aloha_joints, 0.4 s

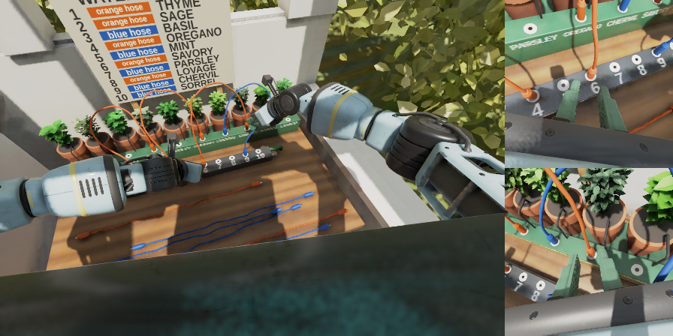R joints 81 21 -83 58 80 -35 -9, 686 -86 127, 52 48 -70, 68 -74 0, 26. L joints 78 37 -97 101 24 -51 68, 539 118 76, 64 -23 -73, -36 -93 -2, 26. Torso joints 503. Base. Camera 106 -10 619, 60 -7 -80, -12 -99 0
[1.353, 0.643, -1.701, 1.765, 0.426, -0.882, 1.193, 0.24, 1.408, 0.366, -1.443, 1.010, 1.402, -0.608, -0.165, 0.24, 0.503, 0.000, 0.000, 0.000]

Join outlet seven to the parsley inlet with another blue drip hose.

[1.537, 0.657, -1.802, 1.852, 0.821, -1.045, 0.871, 0.24, 1.655, 0.365, -1.502, 1.080, 1.460, -0.984, -0.204, 0.24, 0.503, 0.000, 0.000, 0.000]
